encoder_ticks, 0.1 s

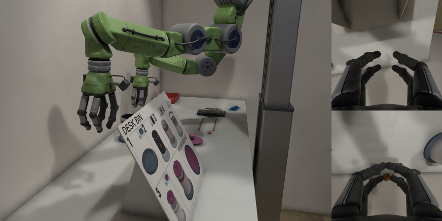R joints -21 9 16 83 131 129 64, 510 -39 111, 10 -1 -99, 0 100 -1, 0, tips 18 -7 144, 18 5 143, -18 15 147, -18 -16 147. L joints 52 15 63 23 140 123 -16, 416 610 211, 6 -1 -100, 21 98 1, 26, tips 19 21 146, 18 -21 147, -18 -21 147, -18 21 146. Torso joints 839. Base. Camera 61 1347 465, 21 -94 -26, -97 -22 2
1804,2155,2225,2992,3542,3512,2782,0,18,-7,144,18,5,143,-18,15,147,-18,-16,147,2642,2219,2763,2310,3644,3446,1864,26,19,21,146,18,-21,147,-18,-21,147,-18,21,146,839,0,0,2048

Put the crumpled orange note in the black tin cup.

1733,2189,2236,2968,3512,3554,2823,0,18,-4,142,18,0,140,-18,-1,140,-18,1,140,2642,2219,2762,2310,3644,3446,1864,26,19,20,146,18,-22,147,-18,-21,147,-18,22,147,839,0,0,2048
